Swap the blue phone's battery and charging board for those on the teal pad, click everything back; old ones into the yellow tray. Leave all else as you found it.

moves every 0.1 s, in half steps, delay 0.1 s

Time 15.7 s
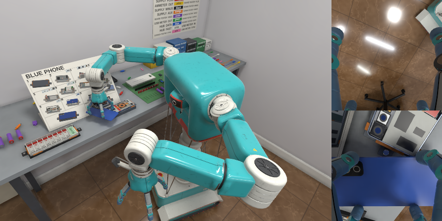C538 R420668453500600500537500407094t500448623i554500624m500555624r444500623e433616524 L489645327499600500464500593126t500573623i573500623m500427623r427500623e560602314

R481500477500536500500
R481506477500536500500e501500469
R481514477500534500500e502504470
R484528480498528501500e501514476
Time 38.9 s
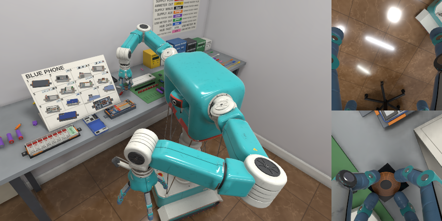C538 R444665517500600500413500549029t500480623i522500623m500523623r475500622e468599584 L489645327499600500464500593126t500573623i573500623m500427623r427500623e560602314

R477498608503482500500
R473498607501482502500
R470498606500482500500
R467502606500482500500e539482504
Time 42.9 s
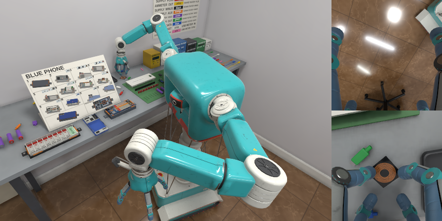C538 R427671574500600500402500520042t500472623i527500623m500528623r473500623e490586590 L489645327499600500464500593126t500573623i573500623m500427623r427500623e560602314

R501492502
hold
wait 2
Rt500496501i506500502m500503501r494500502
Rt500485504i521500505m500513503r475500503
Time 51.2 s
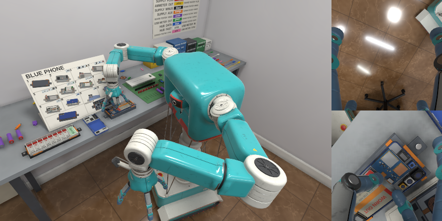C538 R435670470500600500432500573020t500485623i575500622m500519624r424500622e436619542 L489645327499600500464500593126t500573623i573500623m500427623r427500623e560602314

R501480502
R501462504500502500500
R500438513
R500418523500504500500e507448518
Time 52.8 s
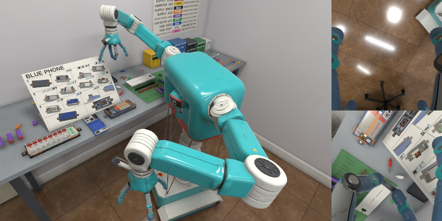C538 R434609500500600500443500582020t500485623i575500622m500519624r424500622e454584564 L489645327499600500464500593126t500573623i573500623m500427623r427500623e560603314

R496498611501514502500
R495498609500514500500
R494500607500514500500
R494504607502514499500
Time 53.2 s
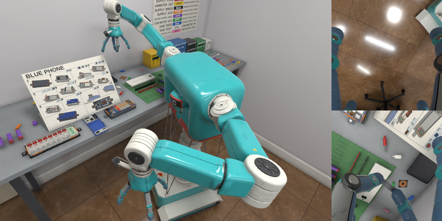C538 R433608521499600500451500587020t500485623i575500622m500519624r424500622e467586578 L489645327499600500464500593126t500573623i573500623m500427623r427500623e560602314

R495518606502514499500
R494532602501514502500
R494546595501512502500
R496558588500512500500
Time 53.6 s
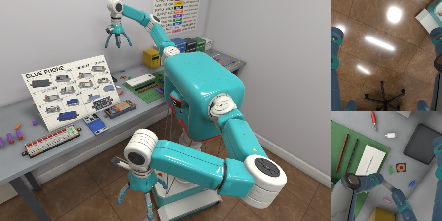C538 R431612546500600500462500593020t500485623i575500622m500519624r424500622e482588588 L489645327499600500464500593126t500573623i573500623m500427623r427500623e560602314

R497568582500510500500
R497576577501510502500
R496580572501510502500
R497584567500508500500
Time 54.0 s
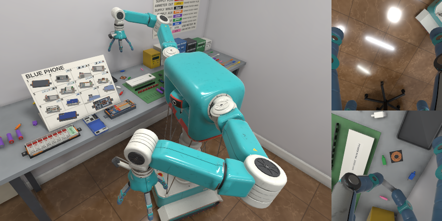C538 R430627564500600500470500595020t500485623i575500622m500519624r424500622e495588592 L489645327499600500464500593126t500573623i573500623m500427623r427500623e560602314

R496586562500508500500
R496588559501508502500e511506504
R497590557501508502500
R497592554501506502500
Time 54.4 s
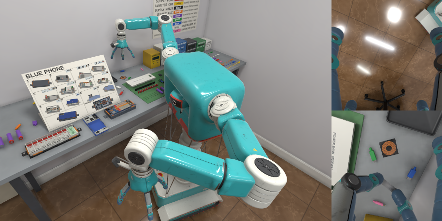C538 R429646578500600500476500597020t500485623i575500622m500519624r424500622e500588593 L489645327499600500464500593126t500573623i573500623m500427623r427500623e560602314

R498594548500506500500
R498592542500506500500
R499584534
R500572523501502502500
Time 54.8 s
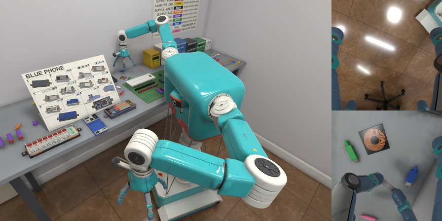C538 R428667589500600500481500598020t500485623i575500622m500519624r424500622e496589593 L489645327499600500464500593126t500573623i573500623m500427623r427500623e560602314

R502554512
R501536504
R500522500
R500512500
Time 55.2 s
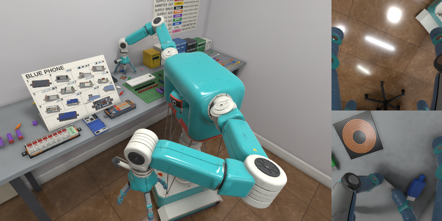C538 R428679592500600500481500598020t500485623i575500622m500519624r424500622e492591592 L489645327499600500464500593126t500573623i573500623m500427623r427500623e560602314

R501506502
R503504500
R503506500
R503508500
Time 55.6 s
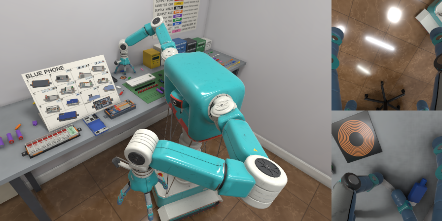C538 R428681592499600501482499598020t500485623i575500622m500518624r424500622e491591592 L489645326499600500464500593126t500573623i573500623m500427623r427500623e560602314

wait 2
R501506502t500511494i502500499m500483491r498500499
R501504502t500504497i510500495m500491495r490500495
Rt500497499i515500491m500500498r485500491
R502502499t500494500i514500491m500504500r486500491
R502494499t500494500i511500492r490500493
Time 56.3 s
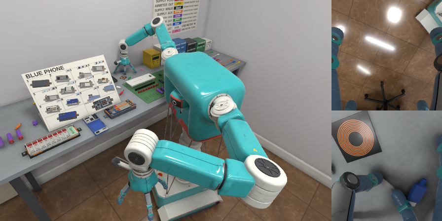C538 R428681592499600500482499598021t500484623i583500619m500518623r417500618e491591592 L489645327499600500464500593126t500573623i573500623m500427623r427500623e560603314

R502484499t500493501i509500493m500505501r491500493
R503476500t500496501m500503500
R503470500499500498500t500499501m500501500
R500464500t500501500
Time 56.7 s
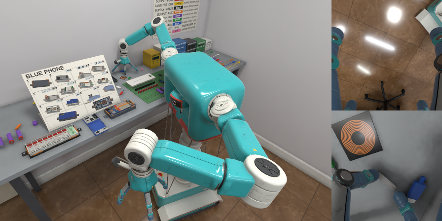C538 R428680592499600500481499598031t500478623i594500611m500522623r406500610e492590592 L489645327499600500464500593126t500573623i573500623m500427623r427500623e560603314

R498458501
R500462500499500498500
R503474500
R500486500
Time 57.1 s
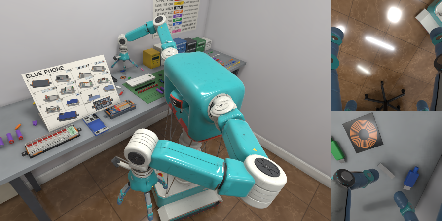C538 R428671592500600500481500598031t500478623i596500609m500522623r404500609e494589592 L489645327499600500464500593126t500573623i573500623m500427623r427500623e560602314

R500494500
hold
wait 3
Rt500493503m500507503
Rt500477505m500523505
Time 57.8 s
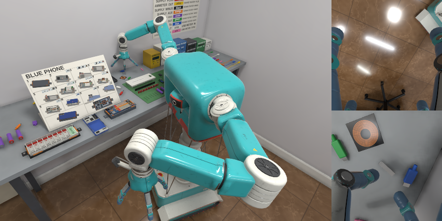C538 R428670592501600499481501598031t500478623i596500609m500522623r404500609e495589592 L489645327499600500464500593126t500573623i573500623m500427623r427500623e560602314

Rt500463503m500540502
Rt500459498m500543497
Rm500532495
Rt500483496
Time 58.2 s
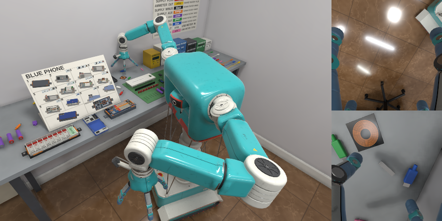C538 R428670592501600499481501598097t500444627i596500609m500555627r404500609e495589592 L489645327499600500464500593126t500573623i573500623m500427623r427500623e560602314

hold
hold
hold
R505488493t500504500m500496500
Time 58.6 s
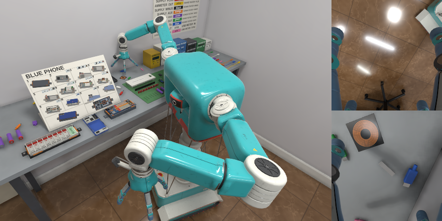C538 R428670592501600499481501598126t500428624i596500609m500572623r404500609e495589592 L489645327499600500464500593126t500573623i573500623m500427623r427500623e560602314

R508480481500498500500t500512500m500488500e517502505
R519476457500492503500
R529478433500488503500t500510499m500489499
R537474419500486503500t500507499m500489499
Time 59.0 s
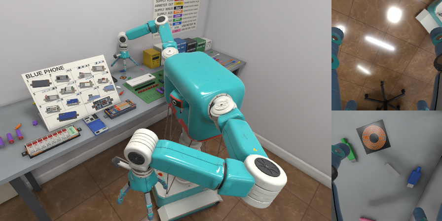C538 R430667587500600499479501598112t500437624i596500609m500562624r404500609e498589593 L489645327499600500464500593126t500573623i573500623m500427623r427500623e560602314

R541470411498484504500t500506500m500489500
R544468408498482504500t500505500m500488500
R544466408498482504500t500505500m500487498
R541466408498484504500t500507500m500488496e514500502
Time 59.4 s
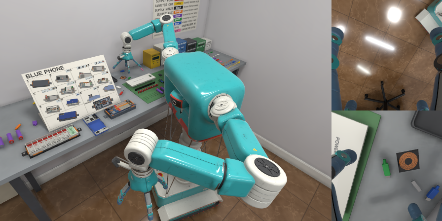C538 R439661568497600499467500594092t500445623i596500609m500550623r404500609e505587593 L489645327499600500464500593126t500573623i573500623m500427623r427500623e560602314

R537468406498484504500t500508500m500488492e500506503
R535472403498482504500t500509500m500487490e483508501
R531476408498482504500t500508498m500488492
R520486435500488503500t500508495m500489495
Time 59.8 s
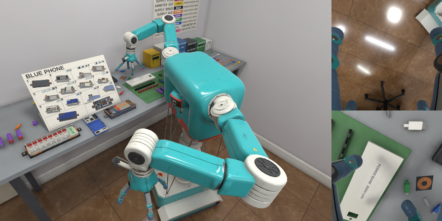C538 R447655548494600498455499589068t500454623i596500609m500535616r404500609e505587593 L489645327499600500464500593126t500573623i573500623m500427623r427500623e560602314

R510494464498494501500t500510492m500490498
R505498478498496501500t500512490m500494499
R504498479500496500500t500512493m500496500
R504496479500496500500t500509495
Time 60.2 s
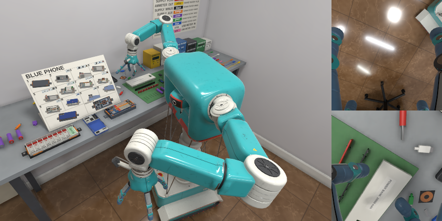C538 R450653537492600497450499586044t500466616i596500609m500523611r404500609e500588593 L489645327499600500464500593126t500573623i573500623m500427623r427500623e560602314

R502496480t500506498e487484493
R503496482500496503500t500505499e492468483
R505498481t500500501m500499499e494458479
R505498481498498501500t500503500m500499500e497452474
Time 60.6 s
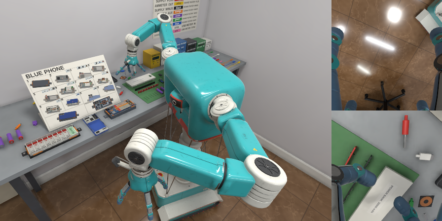C538 R450653533492600497447498585033t500476611i596500609m500522611r404500609e497585591 L489645327499600500464500593126t500573623i573500623m500427623r427500623e560602314

R504498476498496501500e494448467
R503500469500494500500e483450463
R503504462500494500500e471462464
R502506458498494501500e464484475
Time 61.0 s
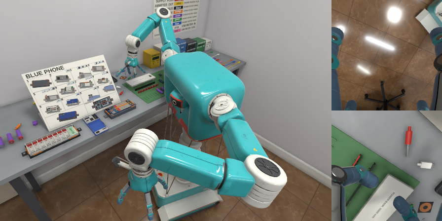C538 R451653528491600497445497583029t500478611i596500609m500521611r404500609e495574584 L489645327499600500464500593126t500573623i573500623m500427623r427500623e560602314

R502508458500494503500e454510488
R502506458500494503500e451522493
R499508460500494503500e457508481
R497510461498494501500e467478459
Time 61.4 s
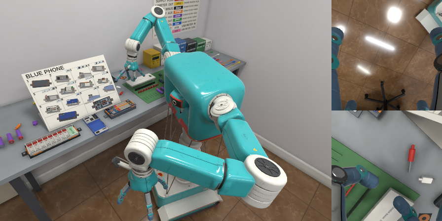C538 R451655519490599497441497581029t500478611i596500609m500521611r404500609e485574581 L489645327499600500464500593126t500573623i573500623m500427623r427500623e560602314

R497512458498494501500e472458443
R499512457500494503500e474458436
R498516453500494503500e468466431
R496530437500494503500e449478418
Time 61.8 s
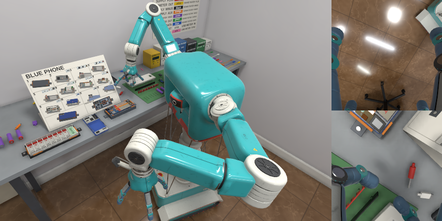C538 R450658510489599497438496578029t500478611i596500609m500521611r404500609e479567569 L489645327499600500464500593126t500573623i573500623m500427623r427500623e560602314

R496544424500492503500e432498409
R497550433498492501500e431522427
R498546450498494501500e439542459
R498536476e456544487
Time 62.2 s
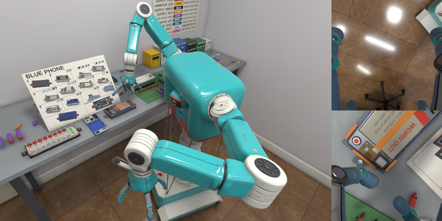C538 R449667495488599497434494575029t500478611i596500609m500521611r404500609e466566551 L489645326499600500464500593126t500573623i573500623m500427623r427500623e560602314

R499526493e473534501
R500512500
hold
hold
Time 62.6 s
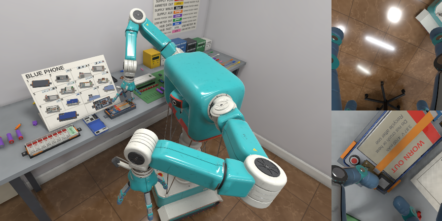C538 R449674492488599496433495574029t500478611i596500609m500521611r404500609e459573549 L489645327499600500464500593126t500573623i573500623m500427623r427500623e560602314

R503502500
R503510500500498500500e492510499
R503512500e490516503
R501510502e491514505
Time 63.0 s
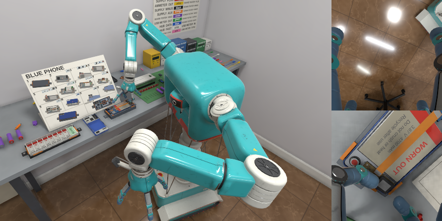C538 R449675492488599496432495573029t500478611i596500609m500521611r404500609e459574549 L489645327499600500464500593126t500573623i573500623m500427623r427500623e560602314

R501508502497500500500
R500506500
R501506502500500500500
R502504499e494508499
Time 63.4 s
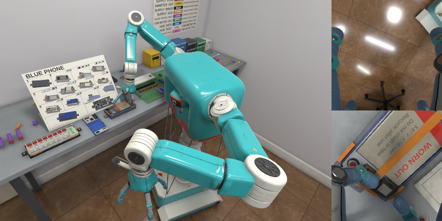C538 R449678492488599495432496573029t500478611i596500609m500521611r404500609e457576550 L489645327499600500464500593126t500573623i573500623m500427623r427500623e560602314

R502502499
hold
hold
Rt500503501m500495500
hold
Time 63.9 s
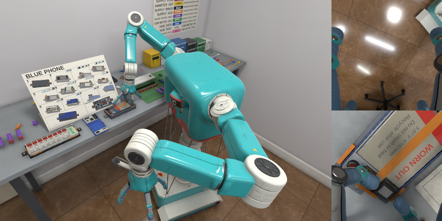C538 R449678491488599495432495573028t500479610i596500609m500521611r404500609e457577549 L489645327499600500464500593126t500573623i573500623m500427623r427500623e560602314

Rm500495500
Rt500503501m500495500
Rt500503501
Rt500503501m500500499
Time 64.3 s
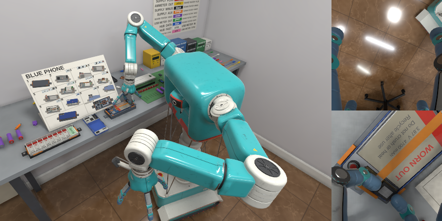C538 R450678491488599495432495573021t500482611i596500609m500516612r404500609e457577549 L489645327499600500464500593126t500573623i573500623m500427623r427500623e560602314

Rm500498499
Rt500500499i499500501m500495497r501500501
Rt500502498i495500504m500491495r503500503
Rt500503497m500490494r506500505
R501500502i495500504m500491495r507500505
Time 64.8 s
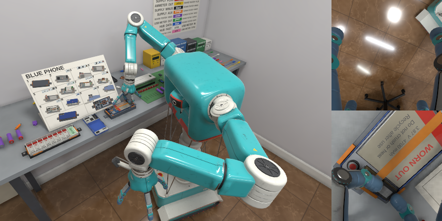C538 R449678491488599495432495573018t500484611i596500609m500516612r404500609e457577550 L489645327499600500464500593126t500573623i573500623m500427623r427500623e560602314

Ri495500504r506500505
R501500502500504500500t500504498i495500504r505500504
R501498502500508500500i494500504r506500504
R501498502500512500500i494500504r505500503
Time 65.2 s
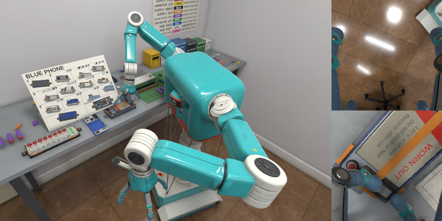C538 R449678492488599495432495573018t500484610i590500614m500515611r411500614e457577550 L489645327499600500464500593126t500573623i573500623m500427623r427500623e560602314

R501498502500514500500i494500504r503500502e497504500
R500498500500514500500i494500503r504500502
R500498500500514500500
R500498500500512500500e496506498
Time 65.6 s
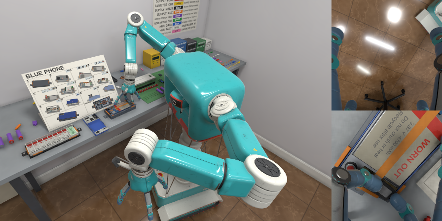C538 R450678492487599496440495580018t500484610i582500619m500515612r416500618e456578549 L489645327499600500464500593126t500573623i573500623m500427623r427500623e560602314

Ri495500502r503500502
R501496502t500504498m500492496r504500502
R503494500
R502490499t500505497m500492495r501500500
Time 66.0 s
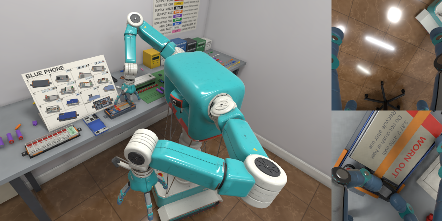C538 R449678492487599497445495583018t500483611i577500621m500515612r420500620e456578550 L489645327499600500464500593126t500573623i573500623m500427623r427500623e560602314

R502488499r501500500
R501484502r501500500
R501482502
R501484502
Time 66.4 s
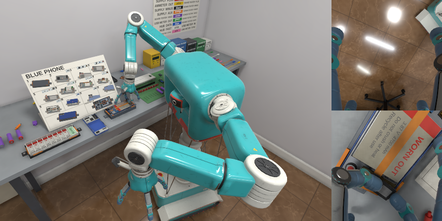C538 R449676492487599497444495583018t500483611i575500622m500515612r423500621e457577551 L489645327499600500464500593126t500573623i573500623m500427623r427500623e560602314

hold
hold
hold
R500484500
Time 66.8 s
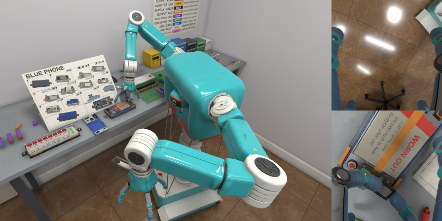C538 R449674492487599497444495583018t500483611i575500622m500515612r424500621e458577551 L489645327499600500464500593126t500573623i573500623m500427623r427500623e560602314

R501466502
R499446511
R495432522
R487424541502500499500
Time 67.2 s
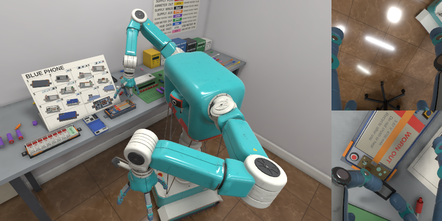C538 R449666493487599497444495583018t500483611i575500622m500515612r424500621e461575555 L489645327499600500464500593126t500573623i573500623m500427623r427500623e560602314

R481426559e548522585
R476436576502500496500
R472450584502500493500
R470462588502500493500
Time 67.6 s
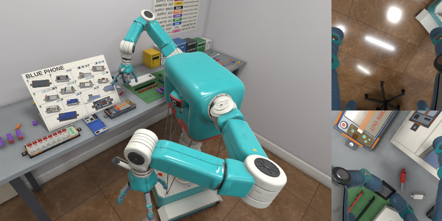C538 R444651507489599497444496583018t500483611i575500622m500515612r424500621e471579573 L489645327499600500464500593126t500573623i573500623m500427623r427500623e560603314

R469472592502500493500
R463482591502502493500
R455490585504502492500
R450496566505500493500
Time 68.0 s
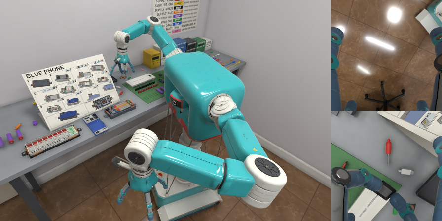C538 R437646526495600498444499583018t500483611i576500621m500515612r424500621e480589586 L489645327499600500464500593126t500573623i573500623m500427623r427500623e560602314

R450500543503500495500
R458504518503500495500
R470504501
R486502496502502499500
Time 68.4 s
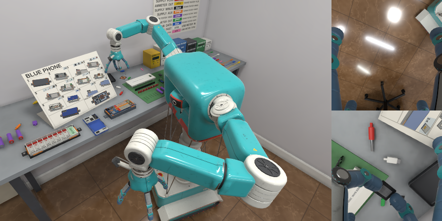C538 R428647533499600500444500583018t500483611i575500622m500515612r424500621e479589586 L489645327499600500464500593126t500573623i573500623m500427623r427500623e560602314

hold
hold
hold
hold
